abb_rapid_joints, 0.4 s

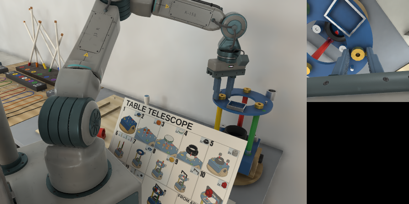R joints -43 50 -81 102 51 76 64, 541 -75 289, -1 -1 -100, -91 41 0, 33. Torso joints 582. Base. Camera -87 -481 619, 56 69 -45, 78 -63 1
MoveAbsJ [-43.2,49.6,-81.4,101.8,50.5,75.9,63.6], vmax, fine, tool0;
g_MoveTo 33.1;
Set_torso [582.2];
Set_base [0.0,0.0,0.0];

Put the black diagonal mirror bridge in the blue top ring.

MoveAbsJ [-43.8,48.5,-82.7,100.1,49.0,77.8,65.2], vmax, fine, tool0;
g_MoveTo 38.1;
Set_base [-0.1,0.0,0.0];
